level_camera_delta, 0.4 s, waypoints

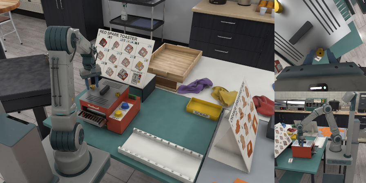R -257 728 1082, 0 100 0, -88 0 -47, 44. Base. Camera 913, 0 58 82, 100 0 0

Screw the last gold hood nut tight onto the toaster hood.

R498477497500501500500 B500500500
